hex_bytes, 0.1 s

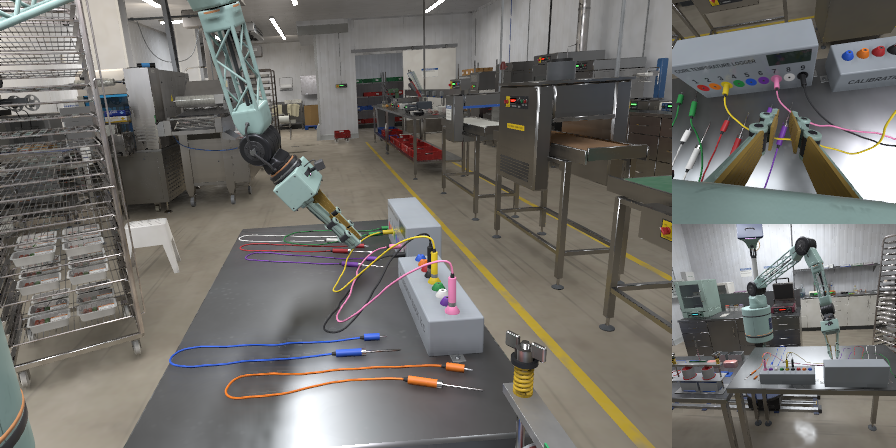R 18 382 1206, 63 77 8, -13 20 -97, 22. Base. Camera 473, -2 27 96, 100 6 0

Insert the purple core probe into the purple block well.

7B27EB7D77858B37E4DF4800800800
